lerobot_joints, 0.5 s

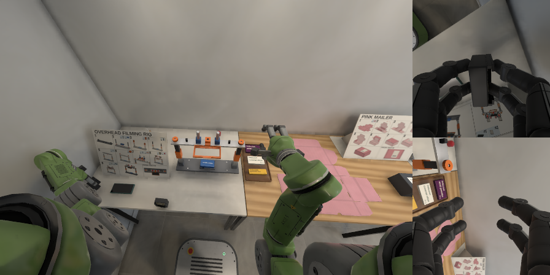R joints -1 -16 33 146 132 131 132, 458 -195 1250, 87 -1 -50, 50 2 87, 45, tips 18 -31 147, 18 31 147, -18 31 147, -18 -30 147. L joints 57 25 36 24 148 103 -29, 374 652 892, 0 0 -100, 50 87 0, 24, tips 19 20 146, 18 -20 146, -18 -17 146, -18 15 145. Torso joints 818. Base. Camera 109 7 1660, 63 4 -77, 7 -100 0
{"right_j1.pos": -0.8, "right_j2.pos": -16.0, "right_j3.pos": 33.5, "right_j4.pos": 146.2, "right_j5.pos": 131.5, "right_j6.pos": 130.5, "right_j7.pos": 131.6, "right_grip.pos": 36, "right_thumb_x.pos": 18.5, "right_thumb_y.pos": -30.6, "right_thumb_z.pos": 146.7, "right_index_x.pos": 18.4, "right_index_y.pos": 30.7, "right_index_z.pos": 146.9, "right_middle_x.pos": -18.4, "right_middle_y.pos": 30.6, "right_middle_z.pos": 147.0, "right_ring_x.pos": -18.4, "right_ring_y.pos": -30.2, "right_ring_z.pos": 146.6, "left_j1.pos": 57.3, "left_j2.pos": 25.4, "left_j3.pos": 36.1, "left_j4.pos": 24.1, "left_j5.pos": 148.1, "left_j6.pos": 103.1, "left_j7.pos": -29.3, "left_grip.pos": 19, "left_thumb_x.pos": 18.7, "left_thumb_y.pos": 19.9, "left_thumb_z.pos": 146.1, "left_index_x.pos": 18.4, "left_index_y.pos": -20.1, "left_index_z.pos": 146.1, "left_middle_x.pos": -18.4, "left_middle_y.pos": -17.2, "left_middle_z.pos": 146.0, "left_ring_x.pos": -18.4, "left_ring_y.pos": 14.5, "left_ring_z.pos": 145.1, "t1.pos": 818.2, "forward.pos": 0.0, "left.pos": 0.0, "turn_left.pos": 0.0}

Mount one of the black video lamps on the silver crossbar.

{"right_j1.pos": -0.6, "right_j2.pos": -16.0, "right_j3.pos": 33.4, "right_j4.pos": 146.3, "right_j5.pos": 131.8, "right_j6.pos": 130.5, "right_j7.pos": 131.5, "right_grip.pos": 36, "right_thumb_x.pos": 18.5, "right_thumb_y.pos": -30.1, "right_thumb_z.pos": 146.7, "right_index_x.pos": 18.4, "right_index_y.pos": 30.8, "right_index_z.pos": 146.9, "right_middle_x.pos": -18.4, "right_middle_y.pos": 31.0, "right_middle_z.pos": 146.9, "right_ring_x.pos": -18.4, "right_ring_y.pos": -30.3, "right_ring_z.pos": 146.5, "left_j1.pos": 54.1, "left_j2.pos": 17.4, "left_j3.pos": 46.1, "left_j4.pos": 31.3, "left_j5.pos": 147.2, "left_j6.pos": 109.2, "left_j7.pos": -23.4, "left_grip.pos": 7, "left_thumb_x.pos": 18.6, "left_thumb_y.pos": -6.4, "left_thumb_z.pos": 133.7, "left_index_x.pos": 18.4, "left_index_y.pos": 15.7, "left_index_z.pos": 127.5, "left_middle_x.pos": -18.4, "left_middle_y.pos": 16.8, "left_middle_z.pos": 127.7, "left_ring_x.pos": -18.4, "left_ring_y.pos": -16.8, "left_ring_z.pos": 127.3, "t1.pos": 818.3, "forward.pos": 0.1, "left.pos": 0.2, "turn_left.pos": 0.0}
